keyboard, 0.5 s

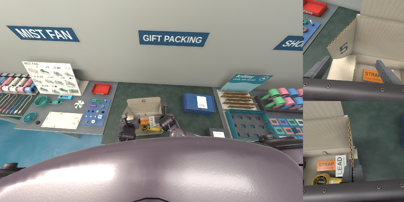R 69 674 268, -5 84 54, 100 0 10, 2. L -146 677 249, -12 67 73, 98 -2 18, 104. Base. Head -6 60. Camera 1640, 0 87 49, 100 0 0

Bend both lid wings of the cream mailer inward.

R> d1 x2 L> a9 r21 s27 k1 e1 l4
